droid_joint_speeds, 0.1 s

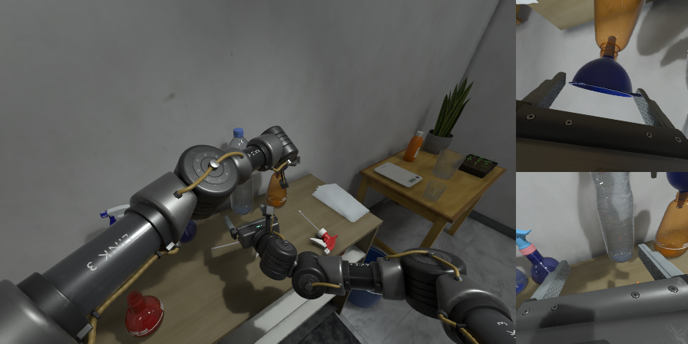R joints 62 11 -101 92 31 -49 -119, 629 95 129, 84 50 -20, 51 -86 0, 110. L joints 93 -16 -122 27 -41 -13 -38, 844 0 206, 83 1 -56, -1 100 0, 110. Torso joints 673. Camera 130 8 630, 83 8 -56, 10 -100 0

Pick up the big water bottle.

[0.03, -0.03, 0.14, -0.27, -0.32, 0.20, 0.23, 0.00, 0.22, 0.25, 0.20, 0.75, -0.17, -0.39, 0.22, 0.00, -0.001]
